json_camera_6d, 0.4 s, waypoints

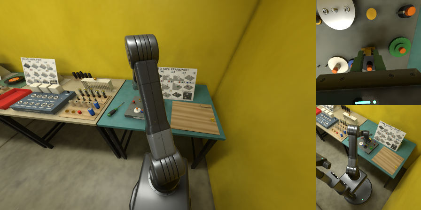R -76 12 880, 0 73 69, 98 13 -14, 23. Base. Head 8 43. Camera 1527, 0 -72 -69
{"arm": {"position": [-0.076, 0.012, 0.880], "rotation": [0.194, -0.674, 0.713, 0.981, 0.134, -0.141], "gripper": 0.023}, "base": [0.000, 0.000, 0.000], "head": [0.141, 0.759]}

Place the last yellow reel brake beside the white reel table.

{"arm": {"position": [-0.005, 0.007, 0.857], "rotation": [0.354, -0.642, 0.680, 0.935, 0.243, -0.258], "gripper": 0.028}, "base": [0.000, 0.000, 0.000], "head": [0.140, 0.759]}
